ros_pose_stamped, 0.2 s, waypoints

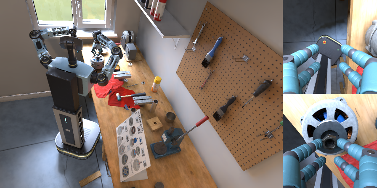R 490 -9 168, 0 0 -100, 5 -100 0, 22, tips 18 -19 131, 19 19 131, -19 15 130, -19 -15 130. L 398 181 200, 2 2 -100, 51 -86 0, 36, tips 19 26 131, 19 -26 131, -19 -26 131, -19 25 131. Base. Camera -919 -617 1281, 69 3 -72, 24 -95 19
right_pose: {position: {x: 0.4897, y: -0.0085, z: 0.1679}, orientation: {x: -1.000, y: -0.025, z: 0.001, w: 0.001}}
right_gripper: {position: 0.0216}
right_thumb: {thumb_x: 0.0182, thumb_y: -0.0186, thumb_z: 0.1307}
right_index: {index_x: 0.0186, index_y: 0.0192, index_z: 0.1309}
right_middle: {middle_x: -0.0186, middle_y: 0.0153, middle_z: 0.1298}
right_ring: {ring_x: -0.0186, ring_y: -0.0151, ring_z: 0.1299}
left_pose: {position: {x: 0.3980, y: 0.1810, z: 0.1999}, orientation: {x: -0.964, y: -0.264, z: -0.011, w: 0.005}}
left_gripper: {position: 0.0361}
left_thumb: {thumb_x: 0.0186, thumb_y: 0.0262, thumb_z: 0.1308}
left_index: {index_x: 0.0186, index_y: -0.0262, index_z: 0.1310}
left_middle: {middle_x: -0.0186, middle_y: -0.0257, middle_z: 0.1309}
left_ring: {ring_x: -0.0186, ring_y: 0.0254, ring_z: 0.1311}
base: {forward: 0.0000, left: 0.0000, turn_left: 0.000}

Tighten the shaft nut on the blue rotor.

right_pose: {position: {x: 0.4893, y: -0.0041, z: 0.1679}, orientation: {x: -0.995, y: 0.101, z: 0.001, w: 0.000}}
right_gripper: {position: 0.0050}
right_thumb: {thumb_x: 0.0182, thumb_y: -0.0081, thumb_z: 0.1277}
right_index: {index_x: 0.0186, index_y: 0.0026, index_z: 0.1251}
right_middle: {middle_x: -0.0186, middle_y: 0.0036, middle_z: 0.1255}
right_ring: {ring_x: -0.0186, ring_y: -0.0040, ring_z: 0.1257}
left_pose: {position: {x: 0.3980, y: 0.1804, z: 0.2001}, orientation: {x: -0.965, y: -0.262, z: -0.011, w: 0.006}}
left_gripper: {position: 0.0359}
left_index: {index_x: 0.0186, index_y: -0.0260, index_z: 0.1310}
left_middle: {middle_x: -0.0186, middle_y: -0.0255, middle_z: 0.1312}
left_ring: {ring_x: -0.0186, ring_y: 0.0239, ring_z: 0.1308}
base: {forward: 0.0000, left: -0.0002, turn_left: 0.000}
